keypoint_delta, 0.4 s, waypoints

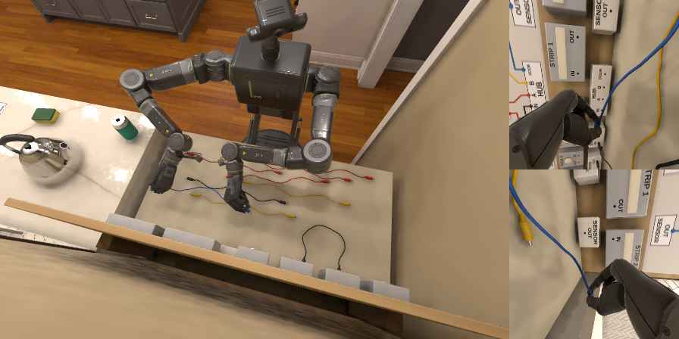R -434 918 336, -74 65 -18, 12 -13 -98, 2, tips 13 34 124, 16 58 126, 6 44 68, -10 41 61, -22 40 55. L -77 918 249, 54 65 -53, 57 18 80, 2, tips 12 -34 124, 16 -57 126, 6 -44 68, -10 -42 61, -22 -40 55. Base. Camera 1013, -4 91 41, 100 4 0

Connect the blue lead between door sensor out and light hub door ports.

R512471509517503448524503459t501505499i500496499m500500500r500500500l500500500 L511475517443498450443493463t502494498i501507498m500500500r500500500l500500500 B500500500
